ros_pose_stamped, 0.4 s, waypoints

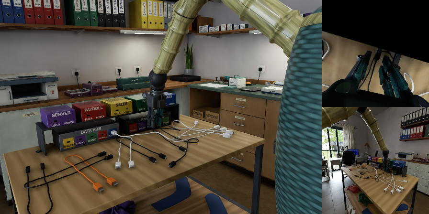R 803 -391 50, 15 -5 -99, -35 -94 0, 32. Base. Camera 132 565 398, 54 -81 -23, -84 -55 -2
pose: {position: {x: 0.8032, y: -0.3906, z: 0.0503}, orientation: {x: 0.981, y: -0.175, z: 0.077, w: 0.014}}
gripper: {position: 0.0319}
base: {forward: 0.0000, left: 0.0000, turn_left: 0.000}

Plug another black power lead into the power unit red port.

pose: {position: {x: 0.7694, y: -0.3618, z: 0.0862}, orientation: {x: 0.997, y: -0.027, z: 0.077, w: 0.001}}
gripper: {position: 0.0579}
base: {forward: -0.0001, left: 0.0000, turn_left: 0.000}
